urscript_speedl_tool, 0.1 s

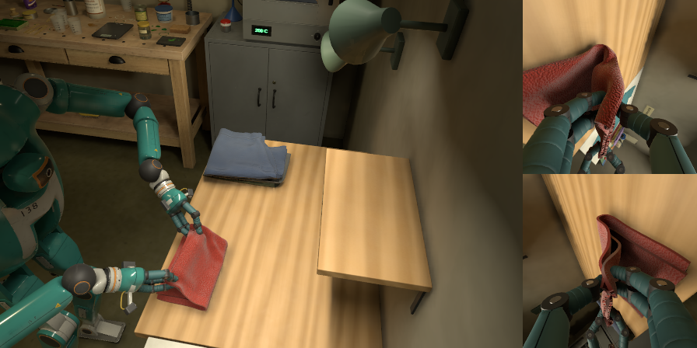R -216 903 583, 78 52 35, -59 80 11, 1, tips 0 -9 143, 12 8 145, -12 10 146. L -169 897 746, 63 48 -61, 53 -84 -12, 2, tips 0 9 144, 12 -12 147, -12 -8 146. Base. Camera 1783, 2 66 75, 100 -3 0

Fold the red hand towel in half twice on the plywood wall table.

speedl(in_tool([0.003, 0.065, 0.003, -0.14, 0.03, 0.04]), a=5) # right
rq_move(255) # right
set_thumb([0.000, 0.000, 0.000]) # right
set_index([0.000, 0.000, 0.000]) # right
set_middle([0.000, 0.000, 0.000]) # right
speedl(in_tool([0.001, -0.069, 0.002, 0.18, 0.02, -0.06]), a=5) # left
rq_move(255) # left
set_thumb([0.000, 0.000, 0.000]) # left
set_index([0.000, 0.000, 0.000]) # left
set_middle([0.000, 0.000, 0.000]) # left
set_base([0.000, 0.000, 0.00])
